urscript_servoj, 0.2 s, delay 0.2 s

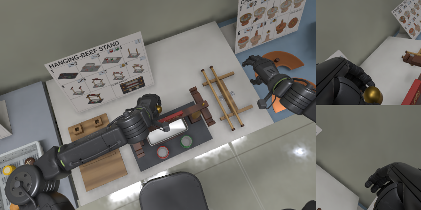R joints 117 86 -121 123 48 -41 53, 521 -340 373, 34 3 -94, 94 8 34, 48, tips 7 9 104, 18 70 105, 3 70 105, -10 69 102, -23 71 91. L joints 77 35 -79 118 54 -70 73, 484 -4 339, -8 -26 -96, -96 28 0, 24, tips 12 -20 105, 18 -58 106, 3 -56 108, -8 -34 55, -18 -33 50. Torso joints 843. Base. Camera 295 44 1047, 27 -7 -96, -25 -97 0
servoj([2.0454, 1.4975, -2.1161, 2.1450, 0.8302, -0.7163, 0.9214]) # right
rq_move(102) # right
set_thumb([0.007, 0.009, 0.104]) # right
set_index([0.018, 0.070, 0.105]) # right
set_middle([0.003, 0.070, 0.105]) # right
set_ring([-0.010, 0.069, 0.102]) # right
set_little([-0.023, 0.071, 0.091]) # right
servoj([1.3428, 0.6093, -1.3710, 2.0546, 0.9341, -1.2270, 1.2786]) # left
rq_move(179) # left
set_thumb([0.012, -0.020, 0.105]) # left
set_index([0.018, -0.058, 0.106]) # left
set_middle([0.003, -0.056, 0.108]) # left
set_ring([-0.008, -0.034, 0.055]) # left
set_little([-0.018, -0.033, 0.050]) # left
set_torso([0.843])
set_base([0.000, 0.000, 0.0000])

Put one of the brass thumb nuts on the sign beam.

servoj([2.0463, 1.4981, -2.1156, 2.1461, 0.8318, -0.7168, 0.9204]) # right
set_index([0.018, 0.071, 0.105]) # right
set_middle([0.003, 0.071, 0.104]) # right
set_ring([-0.010, 0.070, 0.102]) # right
servoj([1.3678, 0.2681, -1.4723, 1.8225, 0.8496, -1.2042, 1.3519]) # left
rq_move(229) # left
set_thumb([0.014, -0.036, 0.100]) # left
set_index([0.018, -0.054, 0.106]) # left
set_middle([0.003, -0.051, 0.106]) # left
set_ring([-0.009, -0.034, 0.055]) # left
set_little([-0.017, -0.033, 0.050]) # left
set_base([0.000, 0.000, -0.0003])
